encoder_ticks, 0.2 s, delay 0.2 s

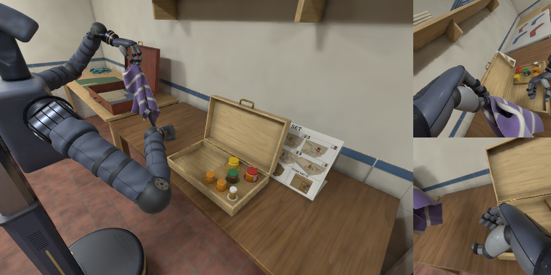R joints 27 60 -49 130 22 -38 109, 485 -111 211, 20 80 -56, 97 -24 0, 44, tips 15 17 124, 21 77 125, 4 77 125, -12 78 122, -28 80 109. L joints 88 43 -47 106 95 -69 6, 508 71 524, 22 -36 -91, -46 78 -42, 0, tips 15 -36 125, 21 -49 125, 6 -50 126, -12 -47 122, -28 -49 109. Torso joints 751. Base. Camera -29 -849 708, 65 56 -51, 66 -75 2
2360,2732,1485,3524,2300,1612,3290,44,15,17,124,21,77,125,4,77,125,-12,78,122,-28,80,109,3047,2538,1513,3260,3124,1269,2120,0,15,-36,125,21,-49,125,6,-50,126,-12,-47,122,-28,-49,109,751,0,0,2048

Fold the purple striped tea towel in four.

2525,2659,1355,3358,2507,1777,3136,45,15,17,124,21,77,125,4,76,125,-12,77,122,-27,79,109,3034,2518,1537,3206,3211,1241,2004,0,19,-72,108,19,-29,116,5,-39,120,-12,-47,122,-28,-49,109,752,0,0,2048
